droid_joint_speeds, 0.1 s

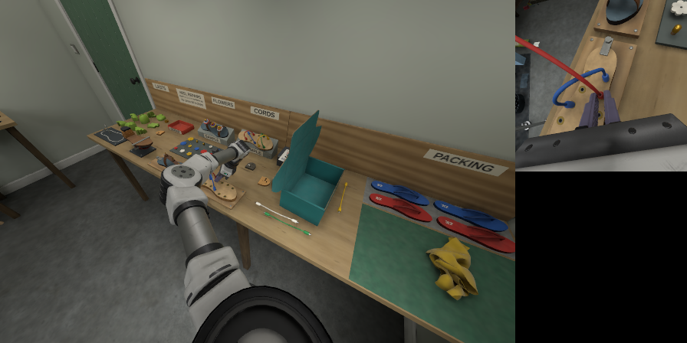R joints -41 92 113 66 111 88 58, 856 246 52, -2 59 -81, 100 5 1, 12. Torso joints 665. Base. Camera 253 5 663, 74 5 -67, 6 -100 0

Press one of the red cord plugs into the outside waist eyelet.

[0.00, 0.00, 0.00, 0.00, 0.00, 0.00, 0.00, 0.76, 0.000, 0.000, 0.000, 0.00]
